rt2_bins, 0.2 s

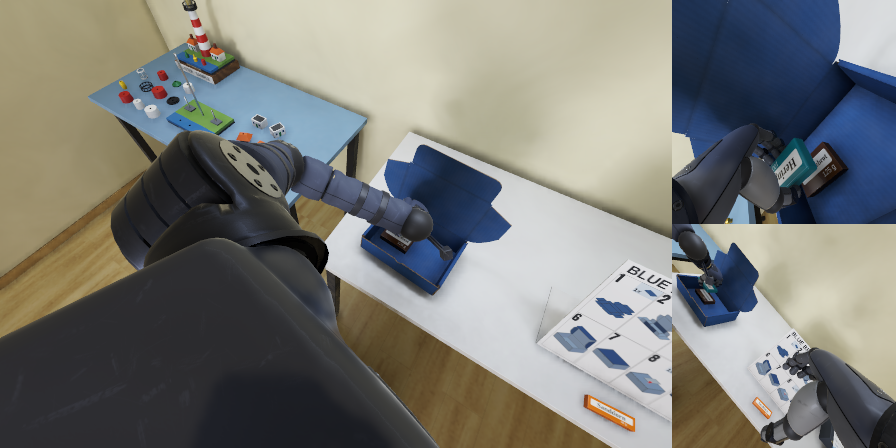R 457 -270 377, 6 0 -100, 77 64 4, 85, tips 15 -3 124, 21 97 126, 4 97 125, -12 98 122, -28 98 106. L 489 317 102, -11 32 -94, -95 -30 0, 47, tips 16 -17 124, 21 -79 125, 5 -79 125, -12 -77 121, -27 -75 109. Base. Head 57 58. Camera 88 58 815, 28 44 -85, 84 -54 0

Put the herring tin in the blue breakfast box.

0 128 128 128 128 128 128 29 128 128 128 128 128 128 128 128 128 128 128 128 128 128 128 131 129 103 129 129 128 170 128 128 128 128 128 128 128 128 128 128 128 128 128 128 128 128 128 128 128 128
